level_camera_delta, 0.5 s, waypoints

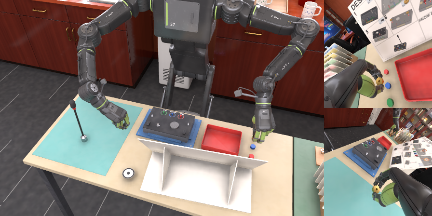R -208 928 855, 0 100 1, 97 0 -24, 16, tips 14 30 124, 24 61 125, 6 62 125, -10 42 56, -22 42 51. L 374 910 762, 0 100 1, 1 -1 100, 17, tips 15 -30 124, 24 -61 126, 6 -63 125, -10 -43 56, -22 -41 51. Base. Camera 1789, -1 69 72, 100 2 0

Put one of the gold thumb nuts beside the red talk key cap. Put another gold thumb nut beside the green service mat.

R482541491499529501486t500505499i499498499m501498499r501499501l501499501 L545555483500505500485t501488497i499505499m500506498r500500500l501501501 B500500500
